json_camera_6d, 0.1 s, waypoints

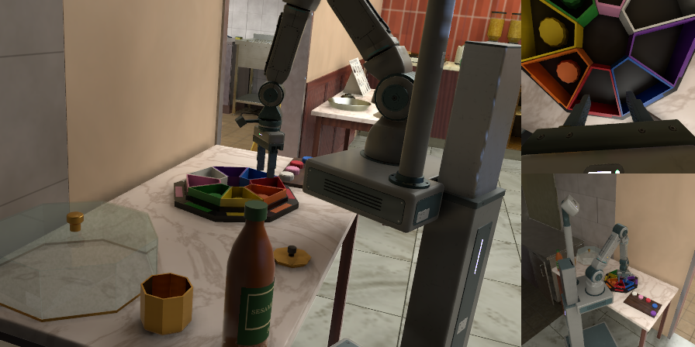R 14 -10 1521, -8 95 30, -40 -30 86, 60. Base. Camera 541, 8 -95 -31
{"arm": {"position": [0.014, -0.010, 1.521], "rotation": [-0.911, 0.052, -0.409, -0.404, -0.304, 0.863], "gripper": 0.060}, "base": [0.000, 0.000, 0.000]}

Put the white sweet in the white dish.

{"arm": {"position": [0.050, -0.028, 1.588], "rotation": [-0.887, 0.071, -0.456, -0.454, -0.301, 0.838], "gripper": 0.060}, "base": [0.000, 0.000, 0.000]}
